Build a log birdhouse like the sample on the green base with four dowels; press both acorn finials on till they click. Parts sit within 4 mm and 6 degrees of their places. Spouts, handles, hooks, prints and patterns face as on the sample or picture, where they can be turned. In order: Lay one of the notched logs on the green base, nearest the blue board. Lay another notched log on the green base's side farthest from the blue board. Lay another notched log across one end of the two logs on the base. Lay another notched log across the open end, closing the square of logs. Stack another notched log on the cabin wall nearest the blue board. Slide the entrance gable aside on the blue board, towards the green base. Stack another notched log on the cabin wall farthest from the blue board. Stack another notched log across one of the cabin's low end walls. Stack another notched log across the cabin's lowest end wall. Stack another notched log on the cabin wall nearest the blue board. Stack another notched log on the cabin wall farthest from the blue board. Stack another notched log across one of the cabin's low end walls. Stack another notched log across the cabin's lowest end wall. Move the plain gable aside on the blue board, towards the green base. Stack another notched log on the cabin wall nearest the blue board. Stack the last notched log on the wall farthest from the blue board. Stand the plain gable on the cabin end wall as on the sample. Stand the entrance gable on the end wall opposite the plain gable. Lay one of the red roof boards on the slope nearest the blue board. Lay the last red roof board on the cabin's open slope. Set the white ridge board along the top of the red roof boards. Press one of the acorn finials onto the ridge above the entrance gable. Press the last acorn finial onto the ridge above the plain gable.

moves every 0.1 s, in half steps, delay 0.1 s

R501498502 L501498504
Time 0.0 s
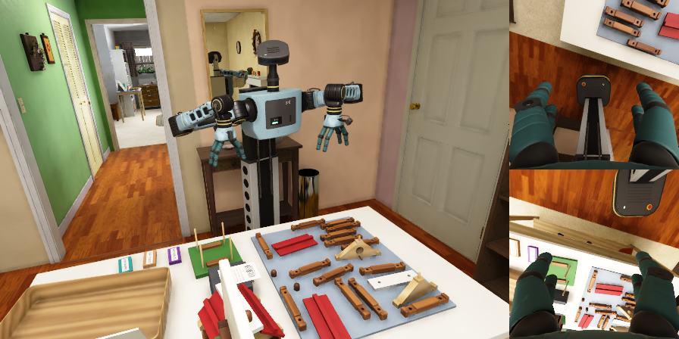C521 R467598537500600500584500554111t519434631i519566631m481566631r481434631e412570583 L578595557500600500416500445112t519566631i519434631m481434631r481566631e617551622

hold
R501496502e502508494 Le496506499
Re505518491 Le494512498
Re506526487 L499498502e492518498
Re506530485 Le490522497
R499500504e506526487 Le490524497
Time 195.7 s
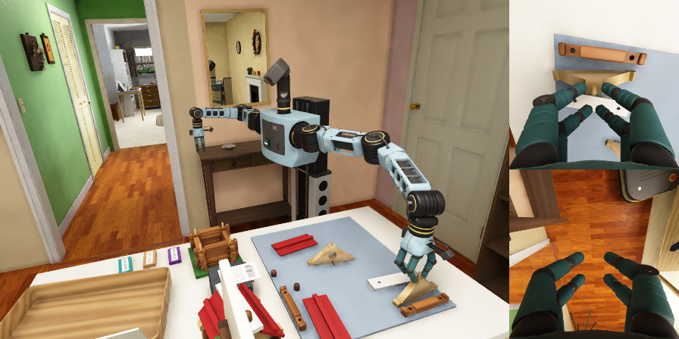C521 R410630688500600500523500403026t518479631i519521631m481522631r481479631e480585716 L604650420500600501409500459016t519516630i519483631m481495628r481505628e600580495

Lm500535470r500465470
hold
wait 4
L500492500e503508503
L500480500498498499500e507502506
L500466500
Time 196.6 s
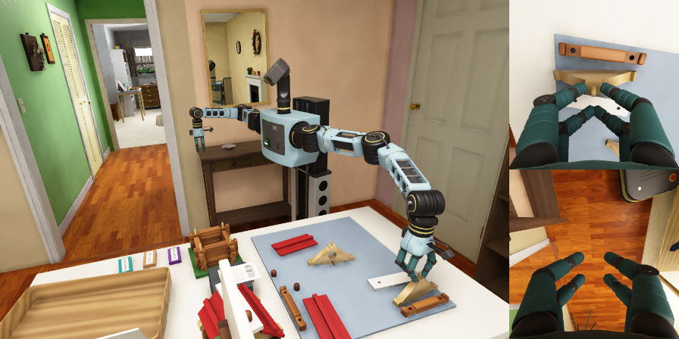C521 R410630688500600500523500403026t518479631i519521631m481522631r481479631e480585716 L604649420500600500409500459015t519515630i519484631m481495628r481505628e600581495

L501456502
L492452508
L477456514
L456468523
L437482532
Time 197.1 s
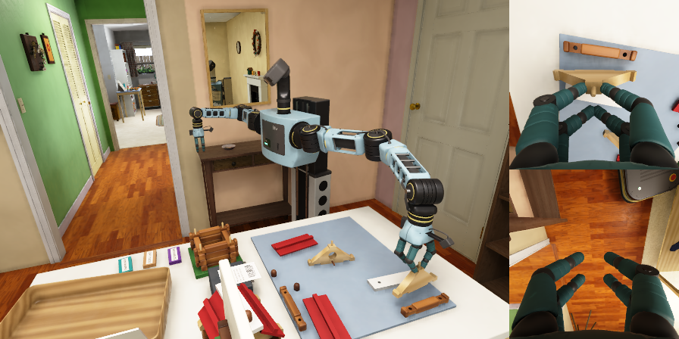C521 R410630688500600500523500403026t518479631i519521631m481522631r481479631e480585716 L600641422500600500409500458015t519515630i519484631m481495628r481505628e603578498

L425492539
L417496543500500500500
L413498544t500471483i500545465e516492519
L413500544e512496516
L413500544e508502508
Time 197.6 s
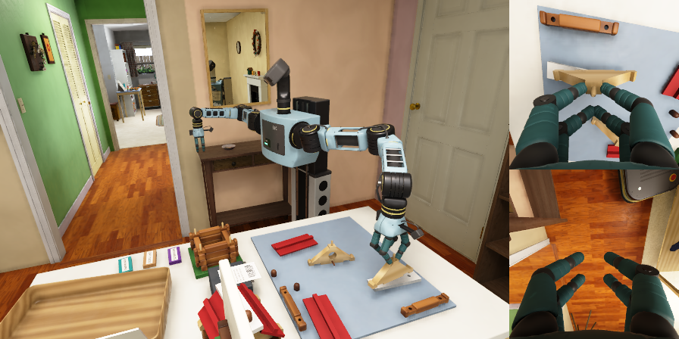C521 R410630688500600500523500403026t518479631i519521631m481522631r481479631e480585716 L585640430501600499409500458015t519515630i519484631m481495628r481505628e607575503

L413500544
L417502543
L425506539
L441518531
L463532521
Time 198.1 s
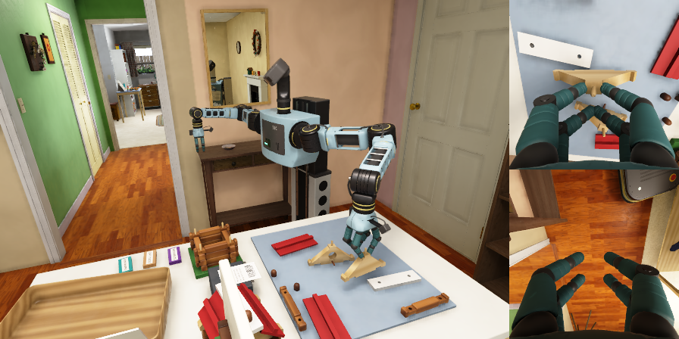C521 R410630688500600500523500403026t518479631i519521631m481522631r481479631e480585716 L568642438501600499409500458015t519515630i519484631m481495628r481505628e607575503

L482542512
L495544505
L499540502
L500530500
L500518500
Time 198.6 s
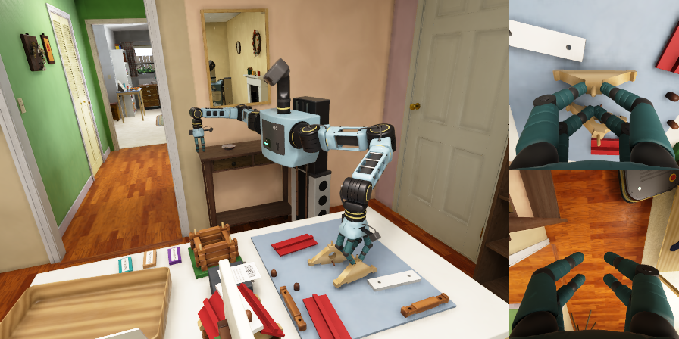C521 R410630688500600500523500403026t518479631i519521631m481522631r481479631e480585716 L567650439500600500409500458015t519515630i519484631m481495628r481505628e606576502

hold
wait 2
Lt500477488i500537476m500528479r500472479
Lt500492497i500514494m500510494r500490494
L502500501t500501500i500499500m500499500r500501500
Lt500503500i500497500m500497500r500503500
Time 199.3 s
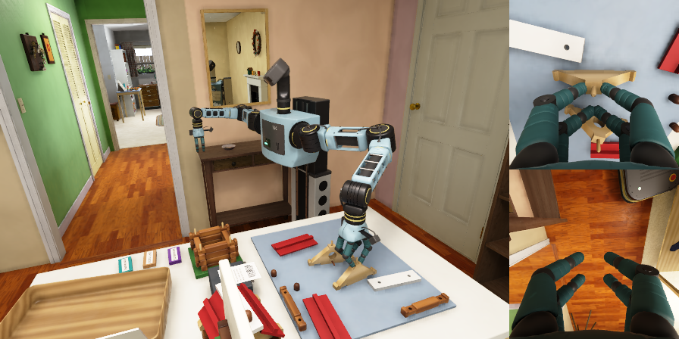C521 R410630688500600500523500403026t518479631i519521631m481522631r481479631e480585716 L566651439501600500409500458017t519516630i519483631m481495628r481505628e606576501

Lt500504500i500495500m500495500r500505500
Lt500510500i500491500m500486502r500514502
Lm500485502r500515502
Lt500504501i500496500m500487502r500513502
Lm500492501r500508501
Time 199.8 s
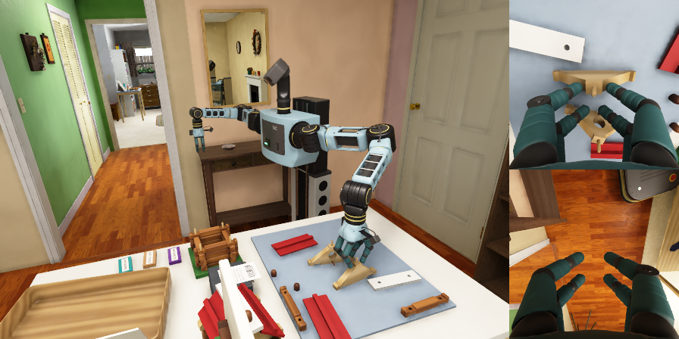C521 R410630688500600500523500403026t518479631i519521631m481522631r481479631e480585716 L567651439500600500409500458037t519526630i519474631m481479630r481521630e606576501

Lm500495501r500505501
hold
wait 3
L500498500
L500484500
L502468499500498500500
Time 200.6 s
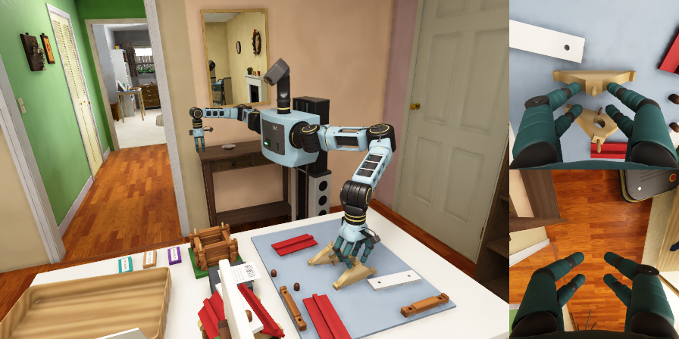C521 R410630688500600500523500403026t518479631i519521631m481522631r481479631e480585716 L567650439500600500409500458035t519525631i519474631m481475631r481525631e606576501

L513444491498488499500
L526432480496474499500e507496510
L547444465494452498500e505500505
L563468451492434500500e500502500
L575492440491422502500e494502492
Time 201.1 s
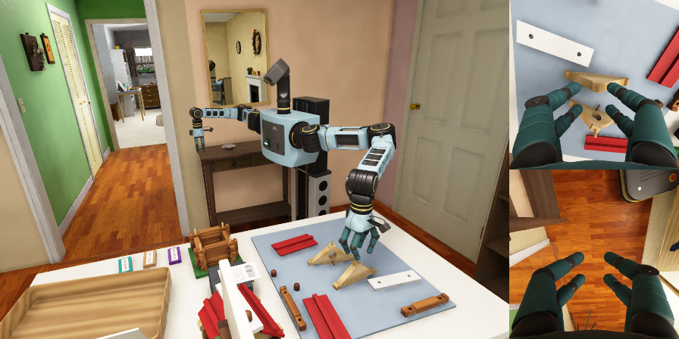C521 R410630688500600500523500403026t518479631i519521631m481522631r481479631e480585716 L572640434501600497420499440035t519525631i519474631m481475631r481525631e607575503

L580508435489418501500e490508485
L581522433487416501500
L581532433487416503500
L583540434487416503500
L583542434486416504500
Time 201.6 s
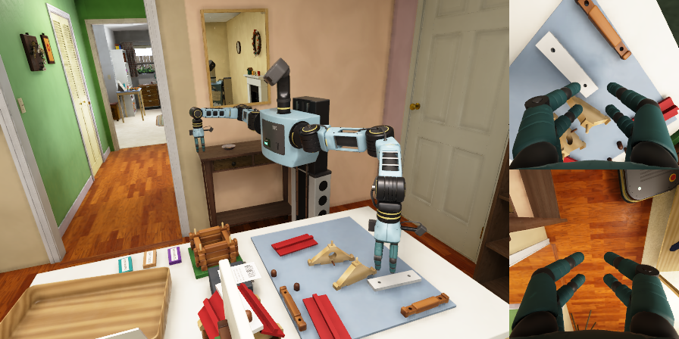C521 R410630688500600500523500403026t518479631i519521631m481522631r481479631e480585716 L588644421502600491466493406035t519525631i519474631m481475631r481525631e604577499

L580542435486418504500
L577540438486420504500
L569536445486430504500
L558530454489442503500
L543520466491458502500
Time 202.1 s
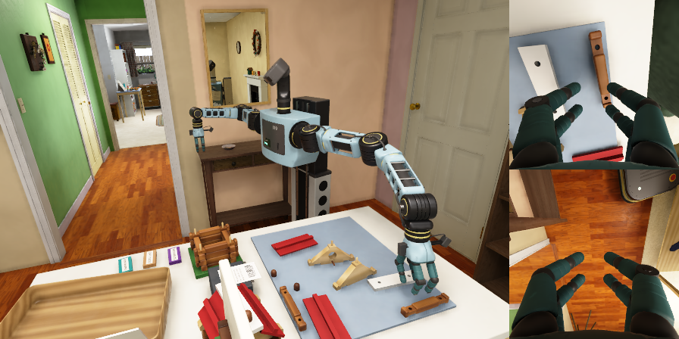C521 R410630688500600500523500403026t518479631i519521631m481522631r481479631e480585716 L603652409504599486518485403035t519525631i519474631m481475631r481525631e596582491

L529512477492470500500
L516506486
hold
hold
hold
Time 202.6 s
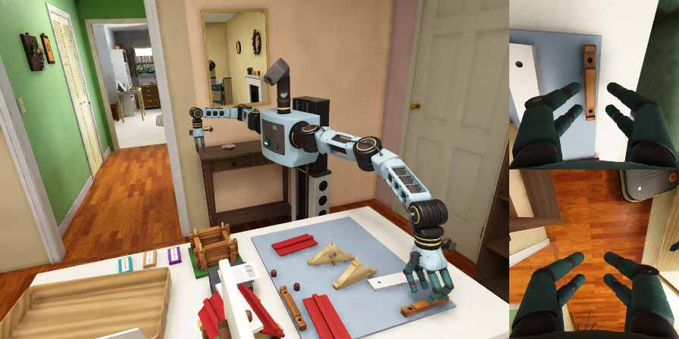C521 R410630688500600500523500403026t518479631i519521631m481522631r481479631e480585716 L607654405506598483530482406035t519525631i519474631m481475631r481525631e592584489

L502500501500500500500
hold
hold
L499498502
hold
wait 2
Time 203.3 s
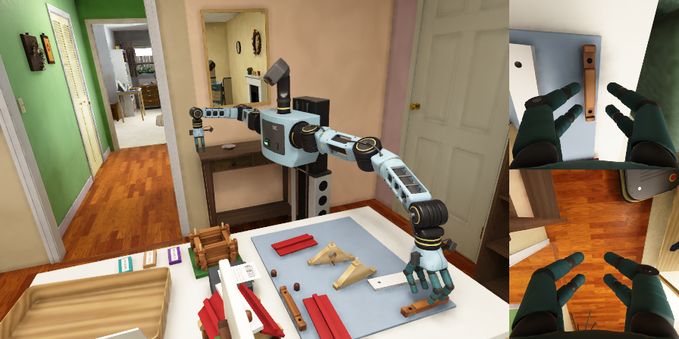C521 R410630688500600500523500403026t518479631i519521631m481522631r481479631e480585716 L607654405506598483530482406035t519525631i519474631m481475631r481525631e592584488

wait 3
Lt500497499i500504499m500504499r500496499
Lt500488497i500518495m500518495r500482495
Lt500497499i500504499m500505499r500496499
Lt500488496i500518494m500518494r500482494
Lt500504502i500495503m500494503r500506503
Li500494503m500493503
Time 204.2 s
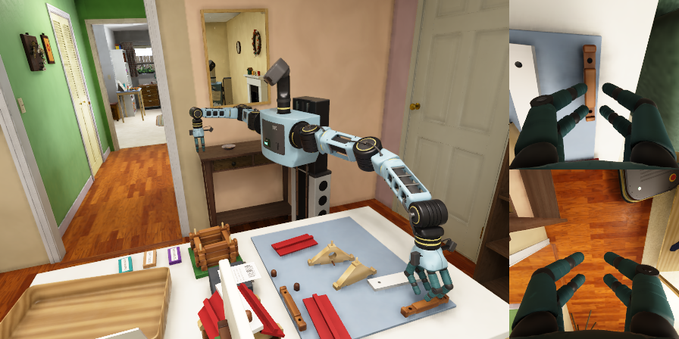C521 R410630688500600500523500403026t518479631i519521631m481522631r481479631e480585716 L607654405506598483530482406011t519515628i519488628m481489628r481511628e592584488

hold
Lr500505501
hold
hold
L499512502
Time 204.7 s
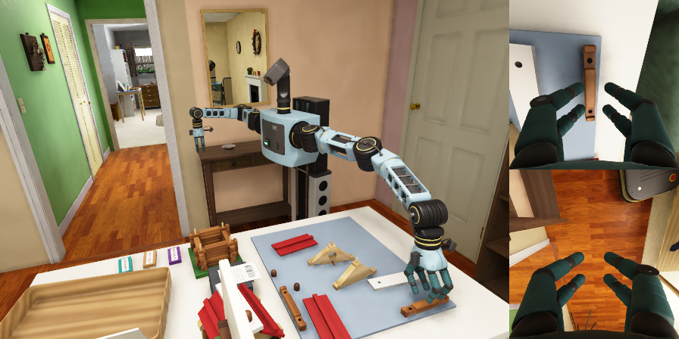C521 R410630688500600500523500403026t518479631i519521631m481522631r481479631e480585716 L607654405506598483530482406027t519522631i519479631m481479631r481521631e592584488

L499526502
L499538502
L499542502
L500538500
L500530500
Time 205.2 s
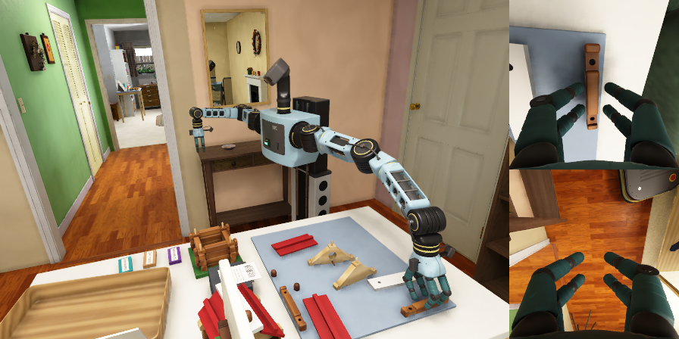C521 R410630688500600500523500403026t518479631i519521631m481522631r481479631e480585716 L606662405506598483530482406027t519522631i519479631m481479631r481521631e589586487

L502518501
hold
hold
L499500502
hold
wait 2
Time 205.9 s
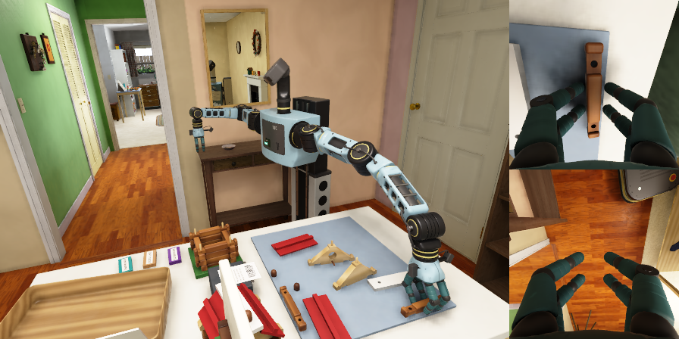C521 R410630688500600500523500403026t518479631i519521631m481522631r481479631e480585716 L606663405506598483530482406027t519522631i519479631m481479631r481521631e588587486

Lt500495500i500505500m500505500r500495500
hold
Lt500494500i500505500m500505500
Lt500494500i500505500m500505500r500495500
Lt500494498i500510497m500510497r500491497
Lt500482491i500529485m500529485r500472486
